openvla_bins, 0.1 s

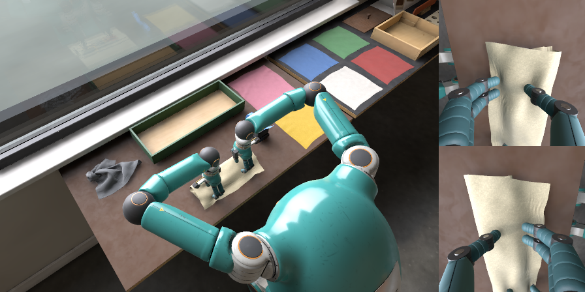R 93 79 1286, 0 58 81, 62 64 -46, 35, tips 0 -28 146, 12 24 147, -12 25 147. L -29 176 1224, 2 59 81, -61 -63 48, 40, tips 0 29 145, 12 -28 147, -12 -28 147. Base. Camera 1119, -2 -60 -80

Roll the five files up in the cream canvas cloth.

128 128 128 134 124 131 93 128 126 128 128 130 128 128 130 128 128 129 129 131 126 130 90 128 128 128 128 128 128 128 128 128 128 128 128
